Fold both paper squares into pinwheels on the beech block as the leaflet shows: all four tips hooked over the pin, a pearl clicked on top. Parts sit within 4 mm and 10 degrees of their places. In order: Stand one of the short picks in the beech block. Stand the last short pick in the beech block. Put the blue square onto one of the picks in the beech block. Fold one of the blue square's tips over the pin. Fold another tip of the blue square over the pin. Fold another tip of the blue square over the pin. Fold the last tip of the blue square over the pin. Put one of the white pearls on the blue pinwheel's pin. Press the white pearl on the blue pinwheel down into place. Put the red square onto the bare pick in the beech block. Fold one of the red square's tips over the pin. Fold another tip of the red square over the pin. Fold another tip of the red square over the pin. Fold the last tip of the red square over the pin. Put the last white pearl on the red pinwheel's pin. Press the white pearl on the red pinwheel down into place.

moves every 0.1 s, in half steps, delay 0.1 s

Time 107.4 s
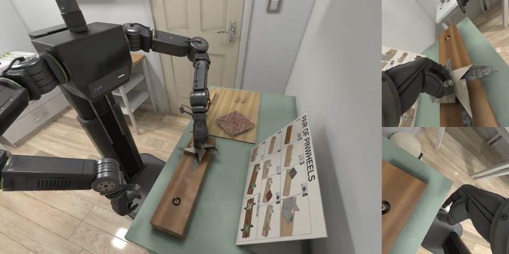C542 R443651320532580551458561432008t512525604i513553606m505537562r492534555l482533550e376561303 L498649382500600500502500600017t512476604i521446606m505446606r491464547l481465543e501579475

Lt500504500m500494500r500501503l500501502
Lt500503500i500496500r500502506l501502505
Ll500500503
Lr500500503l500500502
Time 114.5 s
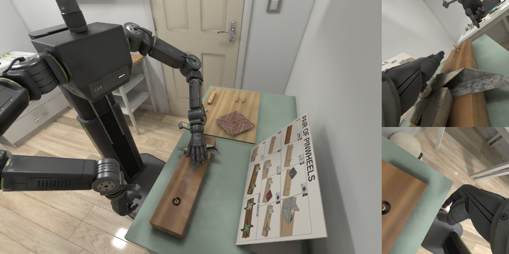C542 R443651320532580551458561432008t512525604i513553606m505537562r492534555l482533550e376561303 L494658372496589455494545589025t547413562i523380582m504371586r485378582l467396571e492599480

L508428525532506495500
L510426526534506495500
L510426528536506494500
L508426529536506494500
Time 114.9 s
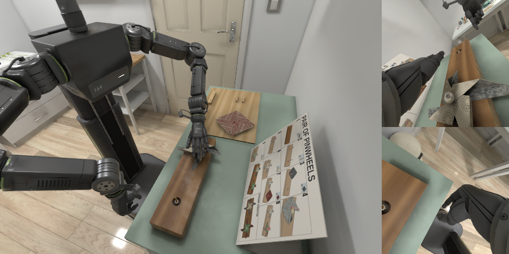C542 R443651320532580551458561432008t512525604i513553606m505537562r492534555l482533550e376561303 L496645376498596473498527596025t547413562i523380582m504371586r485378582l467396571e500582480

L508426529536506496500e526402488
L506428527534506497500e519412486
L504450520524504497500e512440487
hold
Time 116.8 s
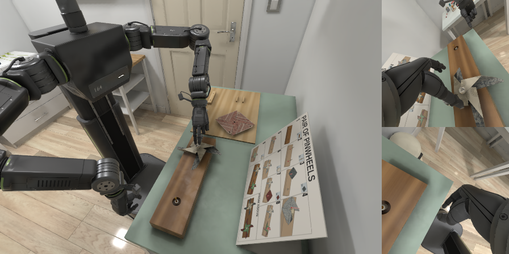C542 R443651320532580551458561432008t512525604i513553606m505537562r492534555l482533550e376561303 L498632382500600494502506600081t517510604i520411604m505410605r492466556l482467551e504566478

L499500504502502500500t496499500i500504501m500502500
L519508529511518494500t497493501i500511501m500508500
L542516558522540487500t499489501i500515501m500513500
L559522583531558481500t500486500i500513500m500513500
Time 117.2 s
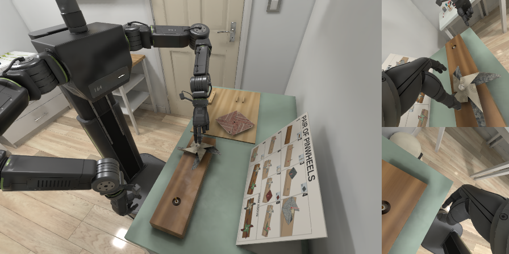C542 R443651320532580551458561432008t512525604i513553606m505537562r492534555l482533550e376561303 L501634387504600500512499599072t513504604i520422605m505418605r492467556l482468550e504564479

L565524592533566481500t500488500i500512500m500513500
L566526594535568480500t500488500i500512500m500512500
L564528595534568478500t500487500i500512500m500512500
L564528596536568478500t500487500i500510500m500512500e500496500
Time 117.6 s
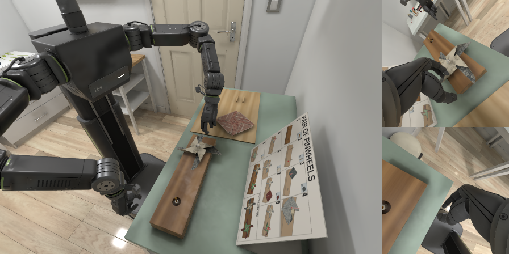C542 R443651320532580551458561432008t512525604i513553606m505537562r492534555l482533550e376561303 L514639403520597515549477584040t513488605i520437605m505434605r492467556l482468550e503564482

L565528598536568478500t500490500i500505500m500510500e503494493
L564534596536566478500t500497500i500503500m500505500
L561544591534562478500t500497500m500503500
L546558570527546484500t501491498i499506499m500504499r500500499
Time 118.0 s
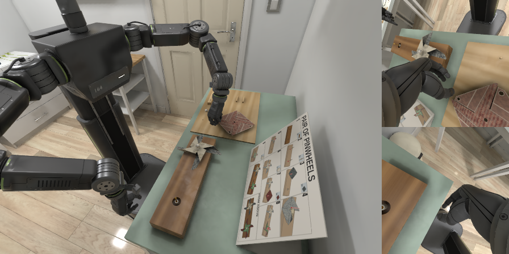C542 R443651320532580551458560432008t512525604i513553606m505537562r492534555l482533550e376561303 L525644419538590522571456555025t513480605i520443605m505443605r492467556l482468550e503563483

L525568541518528490500t500499500i500501500m500501500r500499500
L510554518t500501500i500499500
L501528506
hold
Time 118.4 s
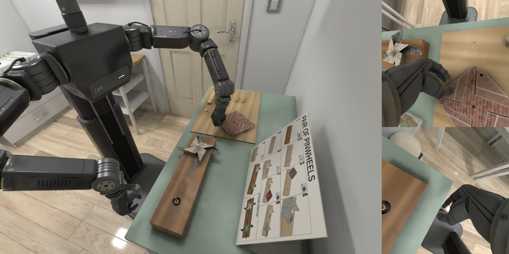C542 R443651320532580551458560432008t512525604i513553606m505537562r492534555l482533550e376561303 L530654426547585524576447538021t513478604i520444605m505444605r492466556l482468550e503568480

hold
Lr500501500
hold
hold
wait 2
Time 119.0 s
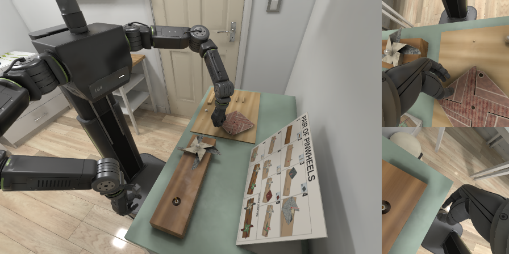C542 R443651320532580551458561432008t512525604i513553606m505537562r492534555l482533550e376561303 L530655426547585524576447538022t513478604i520443605m505444605r492467556l482468550e503568480

hold
L498500500
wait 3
L498516502500502498500
L501534504
L503546505
L510544506e498522480
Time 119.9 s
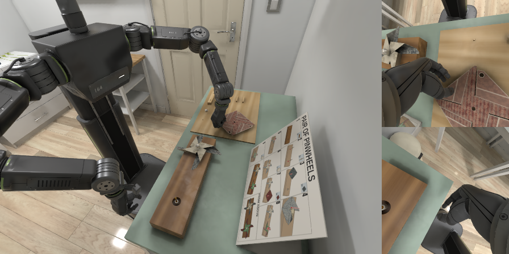C542 R443651320532580551458561432008t512525604i513553606m505537562r492534555l482533550e376561303 L530658426548585524576447537022t513478604i520443605m505444605r492467556l482468550e503570479

L512530508
L514516509
L514508509
L517502511
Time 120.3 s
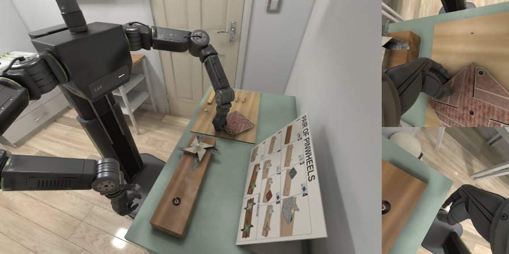C542 R443651320532580551458561432008t512525604i513553606m505537562r492534555l482533550e376561303 L532664427548585524576447537022t513478604i520444605m505444605r492467556l482468550e503572477

L517500511
L517500511m500499500
L512498508503500493500
L505496505507500484500i500499501m501499501
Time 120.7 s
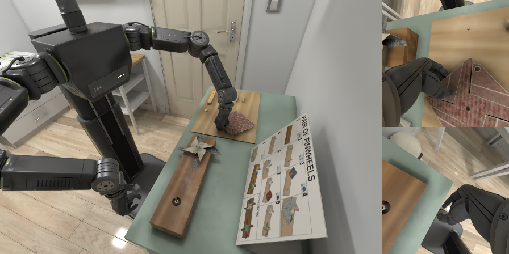C542 R443651320532580551458561432008t512525604i513553606m505537562r492534555l482533550e376561303 L535664428548585523576447537022t513478604i520444605m505444605r492467556l482468550e503573477

L500492502513500475500
L496490501517500466500
L494490499518500461500m500499500
L493490497520500459500
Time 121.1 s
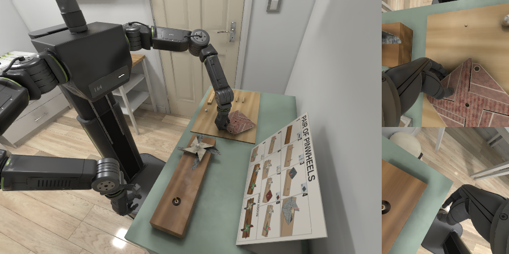C542 R443651320532580551458560432008t512525604i513553606m505537562r492534555l482533550e376561303 L536662429561574530566432532023t513478604i520443606m506443606r492467556l482468550e503570475

L491490498520500461500m499500499
L493490497520500461500e501506467
L493490497518500459500e499516467
L494492499518500459500
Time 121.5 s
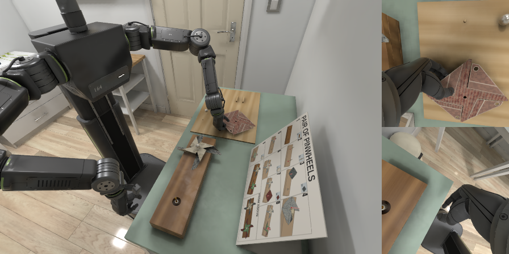C542 R443651320532580551458560432008t512525604i513553606m505537562r492534555l482533550e376561303 L536660429577552538547415523023t513478604i520443606m505443605r492467556l482468550e504570470

L494492499518500461500
L496492501517500466500
L496494499511500477500
L496496501506500489500
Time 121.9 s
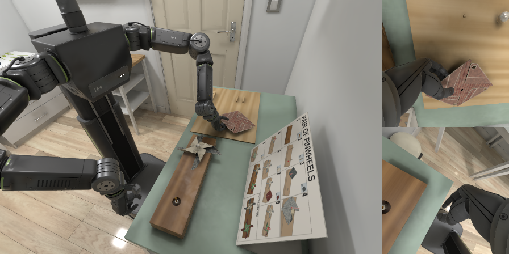C542 R443651320532580551458561432008t512525604i513553606m505537562r492534555l482533550e376561303 L535658429586529542526404513023t513478604i520443606m505443605r492467556l482468550e503573464

hold
hold
hold
L500500500t500496500i500507499m500504500
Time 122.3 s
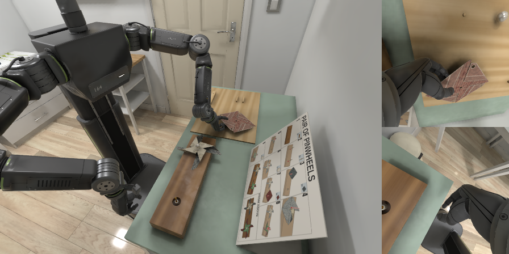C542 R443651320532580551458561432008t512525604i513553606m505537562r492534555l482533550e376561303 L535658429587526543523403511023t513478604i520443606m505443605r492467556l482468550e503573464

hold
L500500502t500496500i500506499m500504500
Lt500497500i500505500m500504500
Lt500497500m500504500
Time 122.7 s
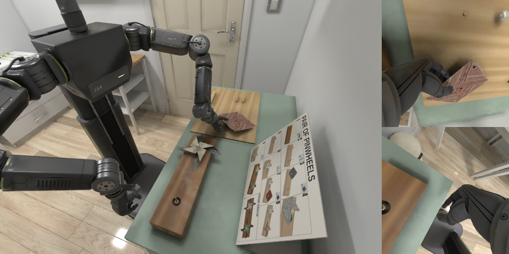C542 R443651320532580551458561432008t512525604i513553606m505537562r492534555l482533550e376561303 L535658429587526543523403512012t513474604i520451605m505448605r492467556l482468550e503573464

Lt500497500i500504500m500504500
Lt500496500i500505500m500504500
Lt500496500i500505500m500504500
Lt500496500m500504500
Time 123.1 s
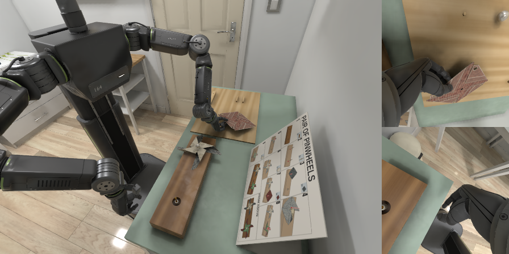C542 R443651320532580551458561432008t512525604i513553606m505537562r492534555l482533550e376561303 L535658429587526543523403512004t513470604i520455606m505452605r492467556l482468550e503573464

Lt499496500m500504500
Lt499496500m500504500
Lt500497499i499503499m500501499
Lt501492497i498505498m500502498r500500498l500500498
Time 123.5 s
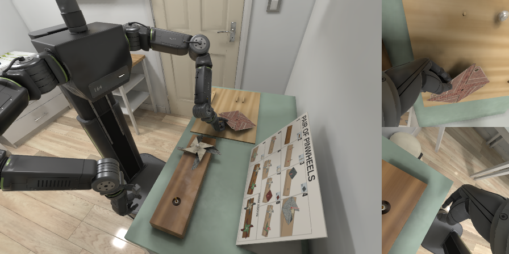C542 R443651320532580551458561432008t512525604i513553606m505537562r492534555l482533550e376561303 L535658429587526543523403512000t513468605i520457606m505456605r492467556l482468550e503573464

Ll501500498
Lt501491497i499506498m500504498r500500497l501500498
Ll501499498
Lr500500498
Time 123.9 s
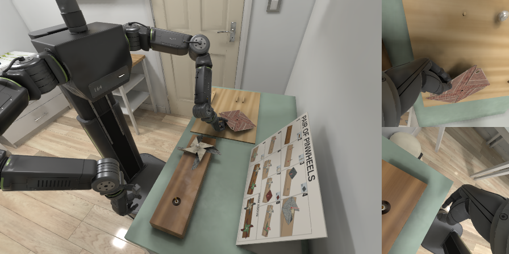C542 R443651320532580551458561432008t512525604i513553606m505537562r492534555l482533550e376561303 L535658429587526543523403512000t513467604i521458605m505456605r492467553l483467548e503573464

Li498505498r500500498l500500498
hold
L498496500t502491497r500500498l500500498
L498488500
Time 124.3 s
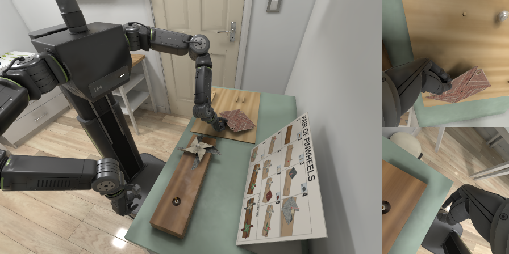C542 R443651320532580551458561432008t512525604i513553606m505537562r492534555l482533550e376561303 L535658429587526543523403512000t513467604i520459605m505456605r492467551l482467545e503573464

L498478502r500500498l500499498
L498468502
L498460500500502500500
L487452495502512502500r500499499l500499499
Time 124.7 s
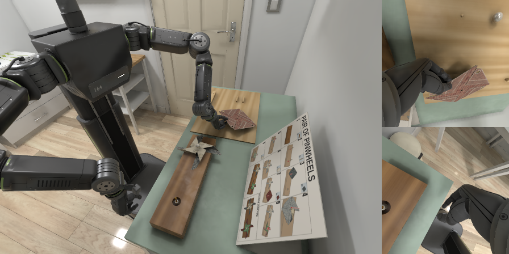C542 R443651320532580551458561432008t512525604i513553606m505537562r492534555l482533550e376561303 L535653428587526542523403512000t513467604i520459605m505456605r492467549l482466544e504570466

L473442488507526503500
L457428481511542502500e505448515
L446418471511554502500e505438511
L442418449510560500500r499499499
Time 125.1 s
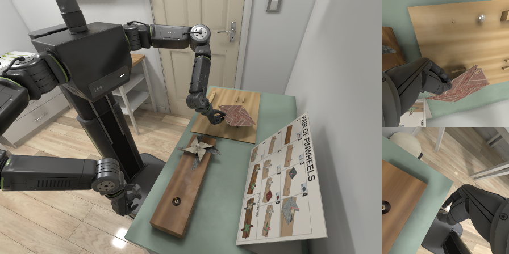C542 R443651320532580551458561432008t512525604i513553606m505537562r492534555l482533550e376561303 L529641424594526522526404501000t513467604i520459605m505456605r492466548l482465543e505561469

L443426428508562498500
L445436408503564495500
L444448396501564494500
L443466388499562494500
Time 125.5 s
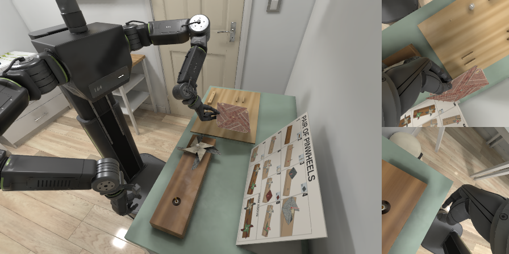C542 R443651320532580551458561432008t512525604i513553606m505537562r492534555l482533550e376561303 L519629407596524485522403489000t513467604i520459605m505456605r491465547l482465543e504553464

L440484384499558494500m500503499r500499500e490492424
L439496380497556495500e486500419
L439502380497554495500e485504421
L433508384497552497500e481510422
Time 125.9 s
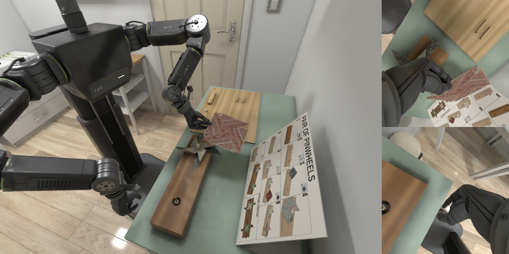C542 R443651320532580551458561432008t512525604i513553606m505537562r492534555l482533550e376561303 L508627385586520452514402483000t513467604i520459605m506456605r491464547l482465543e502553451

L428514387497548497500
L421518392495546497500e476534429
L416522396495544497500e478566445
L412526398495542497500e478576454
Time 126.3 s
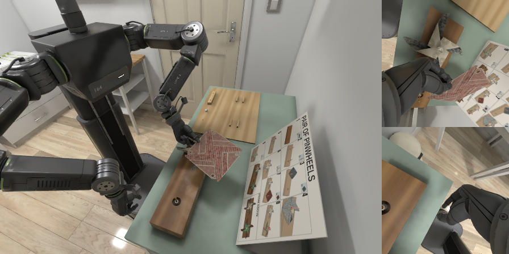C542 R443651320532580551458561432008t512525604i513553606m505537562r492534555l482533550e376561303 L494630363569517429506402482000t513467604i520459605m506456605r491464547l482465543e498558438

L412532405495540497500e472586457
L410544415496536499500e463582451
L410556426496532499500e458584456
L422556441496526499500e457580464
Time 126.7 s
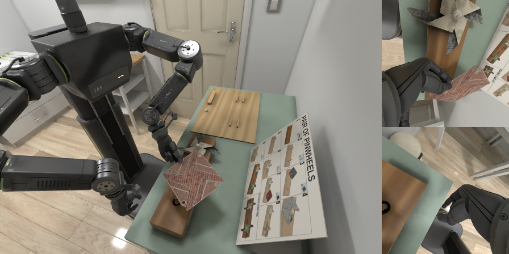C542 R443651320532580551458561432008t512525604i513553606m505537562r492534555l482533550e376561303 L479636348553515417501401483000t513467604i520459605m506456605r491464547l482465543e494569431

L437548456498520498500e463564473
L462530478
L482514494
Lt503491497m499504498
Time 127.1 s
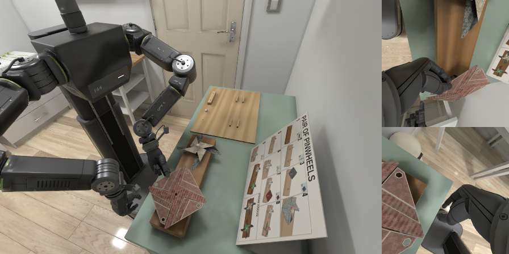C542 R443651320532580551458561432008t512525604i513553606m505537562r492534555l482533550e376561303 L469644340544514411499401484000t513467604i520459605m506456605r491464547l482465543e487581425

hold
hold
hold
hold
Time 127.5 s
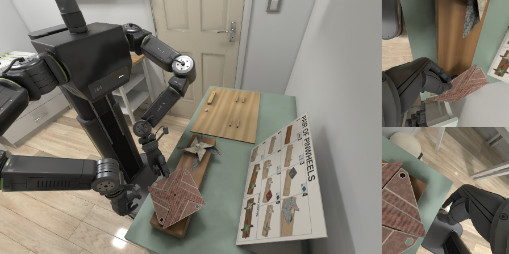C542 R443651320532580551458561432008t512525604i513553606m505537562r492534555l482533550e376561303 L468644340544514411499401484000t513467604i520458605m505456605r491464547l482465543e487581425

hold
hold
L501498504
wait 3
L499508504498502500500
L499516506
L499518506498502500500
L499516504e496522509
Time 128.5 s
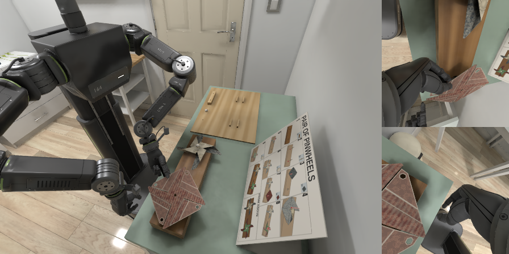C542 R443651320532580551458561432008t512525604i513553606m505537562r492534555l482533550e376561303 L469645340543513411499401485000t513467604i520458605m505456605r491464547l482465543e487582426

L498514502e494528511
L498514502e494528511
L498514502e495520505
L498514502e495514503
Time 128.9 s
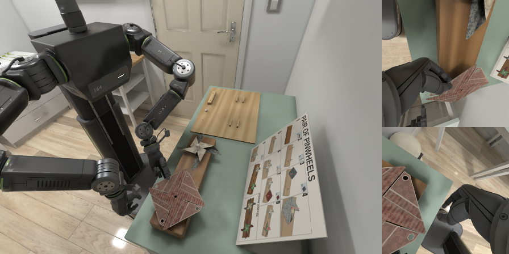C542 R443651320532580551458561432008t512525604i513553606m505537562r492534555l482533550e376561303 L468649341543513411499401485000t513467604i520458605m505456605r491464547l482465543e486587428

L498514502503500503500
L498514502506500507500
L500514502508500508500
L500512502508500508500
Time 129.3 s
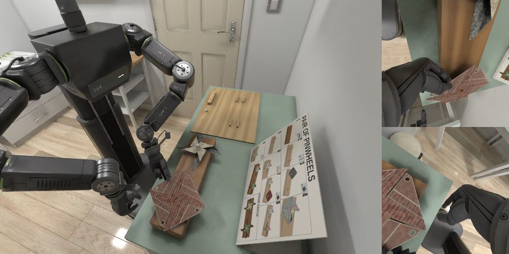C542 R443651320532580551458561432008t512525604i513553606m505537562r492534555l482533550e376561303 L468652341542516411501402483000t513467604i520458605m505456605r491464547l482465543e486588428

hold
hold
hold
Lt502490497i498504499m500502499
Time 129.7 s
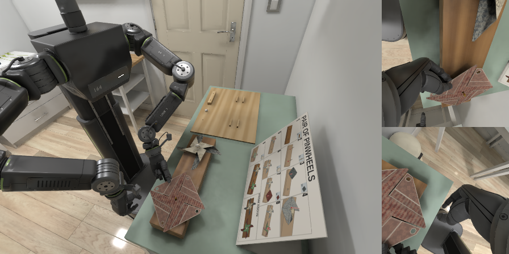C542 R443651320532580551458561432008t512525604i513553606m505537562r492534555l482533550e376561303 L468653341542520411504402480000t513467604i520458605m505456605r491464547l482465543e486588427

hold
hold
hold
L498496502t501495498i500503499m500502499
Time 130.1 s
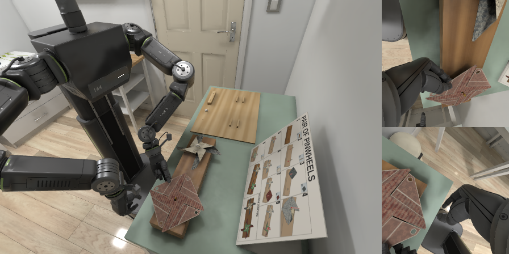C542 R443651320532580551458561432008t512525604i513553606m505537562r492534555l482533550e376561303 L468653341542520411504402480000t513467604i520458606m505456605r491464547l482465543e486588427

L498494502t501500500i501500500m500501500
Lt500501500i500499500m500499500
L501496504t500501500i499498501m500498500
Lt500501500i500497501m500497500
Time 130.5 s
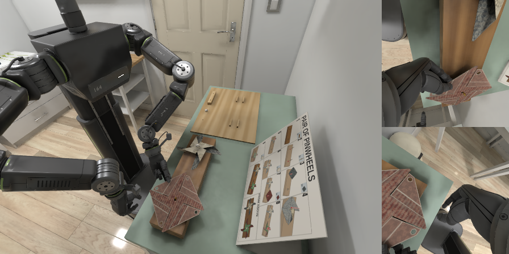C542 R443651320532580551458561432008t512525604i513553606m505537562r492534555l482533550e376561303 L468653341542520411504402480000t513469605i520458605m505456605r491464547l482465543e486587427

Lt500502500i500495501m500497500
Lt500506500i499490500m500493500r500500501l500500502
Li500491499m500495500r500502505l500501503
Lt500503500l500502505
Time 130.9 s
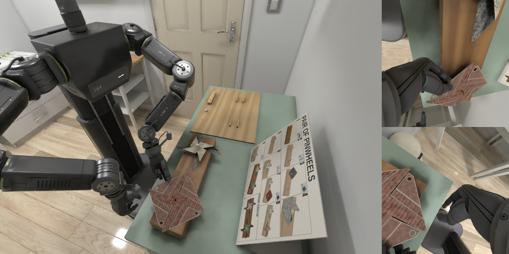C542 R443651320532580551458561432008t512525604i513553606m505537562r492534555l482533550e376561303 L468652341542520411504402480009t513473605i519452607m505450605r491465548l482465544e486587428

Li501497499m500497501r500501502
L496498509m500496501r500500502l500500502
L492496518l501500501
L486494530r500501502l501500501
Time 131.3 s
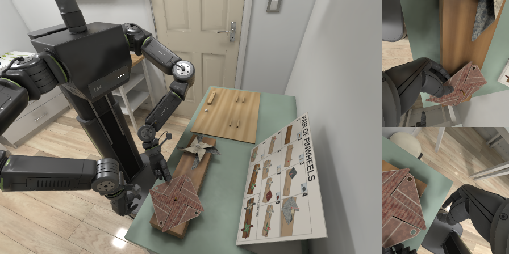C542 R443651320532580551458561432008t512525604i513553606m505537562r492534555l482533550e376561303 L468652341542520411504402480015t513474605i520447605m505448605r491466552l481467548e486587428

L485492534m500499500r500500502l501500501
L483484536m500501500l500500501
L483474534502498502500l500500501
L490460529513478513500r500500501
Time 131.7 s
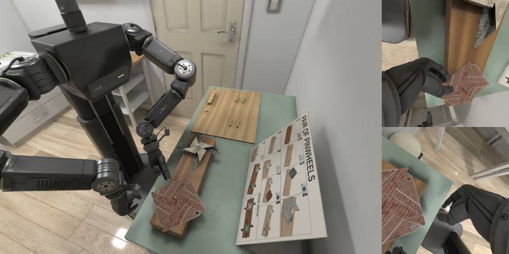C542 R443651320532580551458561432008t512525604i513553606m505537562r492534555l482533550e376561303 L465651347542520411504402480015t513474605i520447605m505447605r491466554l482467549e488587431

L495450524529454530500
L503452514536432543500e493452459
L509458504535418550500e485432442
L515466495532410550500e480444445
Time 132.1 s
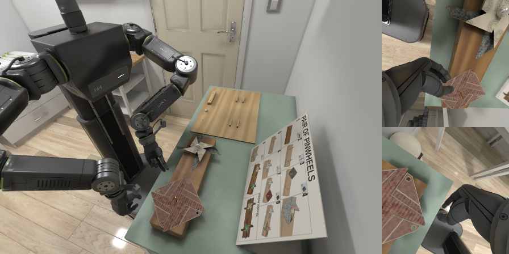C542 R443651320532580551458561432008t512525604i513553606m505537562r492534555l482533550e376561303 L466644351559543432530410469015t513474605i520447605m505447605r492466555l482467550e488579425

L519472492529408549500i500501500e476474458
L523476491525406550500e477496470
L525482492519408551500e484502483
L527488494507408552500e498500498
